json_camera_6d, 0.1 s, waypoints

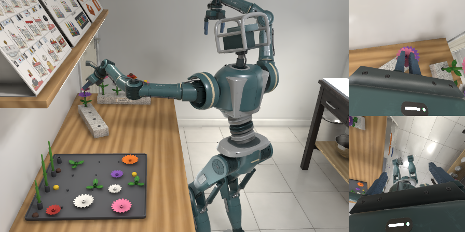R 232 -495 1940, -4 89 45, 83 -22 51, 110. L -507 -167 1894, -71 50 49, 31 -41 86, 12. Base. Camera 899, 4 -89 -45
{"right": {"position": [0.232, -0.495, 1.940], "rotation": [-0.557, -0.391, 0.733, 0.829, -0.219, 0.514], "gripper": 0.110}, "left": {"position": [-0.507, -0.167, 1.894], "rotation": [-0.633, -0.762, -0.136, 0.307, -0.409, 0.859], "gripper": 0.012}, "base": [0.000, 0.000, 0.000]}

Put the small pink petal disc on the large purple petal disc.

{"right": {"position": [0.232, -0.495, 1.940], "rotation": [-0.557, -0.391, 0.733, 0.829, -0.219, 0.514], "gripper": 0.110}, "left": {"position": [-0.517, -0.171, 1.910], "rotation": [-0.627, -0.769, -0.121, 0.332, -0.405, 0.852], "gripper": 0.000}, "base": [0.000, 0.000, 0.000]}
